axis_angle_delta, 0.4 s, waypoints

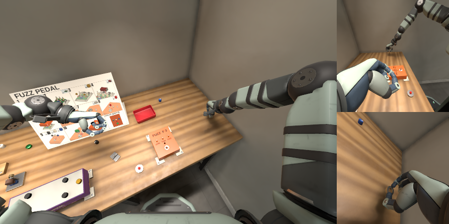R 583 -232 60, 0 -1 -100, 100 7 0, 9, tips 15 24 91, 15 53 92, 5 37 53, -8 36 47. L 356 242 232, -56 -51 -66, -66 75 -1, 0, tips 14 -33 90, 16 -42 91, 5 -36 57, -8 -35 51. Base. Head 0 52. Camera 130 1 645, 62 0 -79, 0 -100 0

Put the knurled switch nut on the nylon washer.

right position: 0.0 0.0 3.8; rotation: 0.15 -0.99 0.03 0.4; gripper: 0.0; thumb: 0.0 0.3 -0.2; index: 0.1 -0.4 -0.2; middle: 0.0 0.0 0.1; ring: 0.0 0.0 0.0
left position: 0.0 0.0 0.0; thumb: 0.0 -0.1 -0.1; index: 0.0 0.1 -0.1; middle: 0.0 0.0 0.0; ring: 0.0 0.0 0.0
base: -0.1 0.0 0.0
head: -0.8 -0.3
